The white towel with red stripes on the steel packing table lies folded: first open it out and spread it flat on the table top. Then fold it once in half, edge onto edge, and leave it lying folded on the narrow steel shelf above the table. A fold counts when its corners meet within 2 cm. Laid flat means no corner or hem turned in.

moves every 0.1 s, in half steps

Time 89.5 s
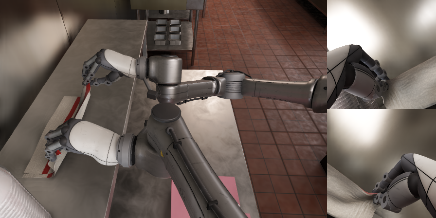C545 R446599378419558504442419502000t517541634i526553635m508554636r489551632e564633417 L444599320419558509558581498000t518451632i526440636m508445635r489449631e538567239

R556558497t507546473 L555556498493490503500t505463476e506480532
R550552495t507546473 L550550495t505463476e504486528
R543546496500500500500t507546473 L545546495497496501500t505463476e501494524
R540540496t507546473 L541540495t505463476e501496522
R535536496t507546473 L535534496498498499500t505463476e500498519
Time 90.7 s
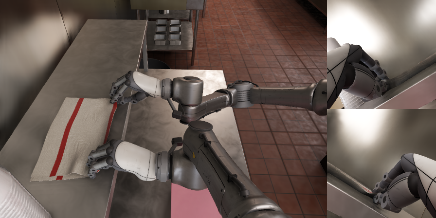C545 R461615377418557503443418503000t517541634i526553635m508554636r489551632e579649421 L459615320418557503557582498000t518451632i526440636m508445635r489449631e540562246

Rt503530486i495488493m498494495r500507500 L501500498t502480489i496516492m498503497r500493501e502498508
Rt499503497i499508499m500511499r500515500 Lt498505500i499498498m499489500r500485501e503494511
Rt498487500i501518500m501521501r500519501 Lt496520502i499488499m500485500r500481501
Rt497482501i502520500m501519500r500512500 Lt496524503i500487499m500482501r500487499
Ri500516500r500510500 Lt496521503r500490499
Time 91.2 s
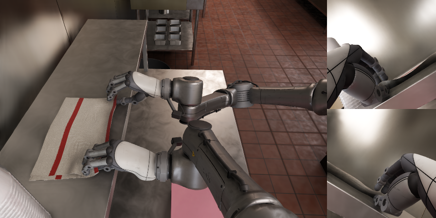C545 R461615377418557503443418503016t517539632i526569635m507572636r489569632e578649421 L458615320418557503557582498014t517460632i525430635m507430635r489431632e540560247

Rt497484502i499505500m500502499r500505499 Lt497517502i500496500m500495500
Rt497484502 Lt497517502r500497500
Rt497483502i500498500 Lt497518502m500501500
R501502498t497482503 L501502498t497520503i500501501e502498508
R501500498t497481503 L502500497t496521503e506490513
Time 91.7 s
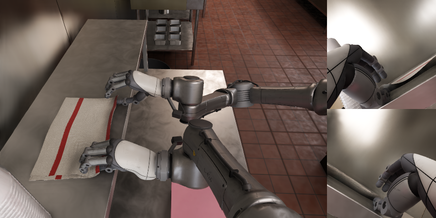C545 R461614377418557503443418503023t516534632i525574635m507574635r489574631e578649421 L458614320418557503557582498023t516465632i525426635m507426635r489426631e541559248

R501498498t496480503 L502500497t496522503e506490513
R503498499t496480502 L504500498t496522503e505490515
R506500499t497480502 L508500498t496522502e506488513
R513500498 L515500498e505488510
R527498498t497482502 L528502496t497520501e506488506
